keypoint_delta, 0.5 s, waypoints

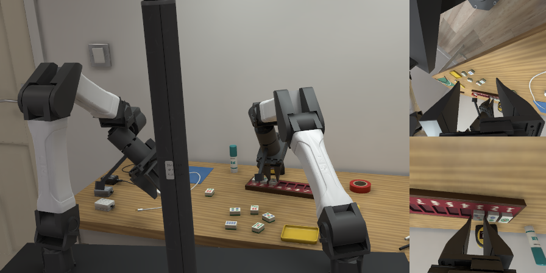R 175 598 1367, 25 85 47, -89 1 45, 25. L -155 520 1135, 66 75 -6, -46 46 76, 75. Camera 634, -2 31 95, 100 6 0

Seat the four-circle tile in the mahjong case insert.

R495466455482501522442501500
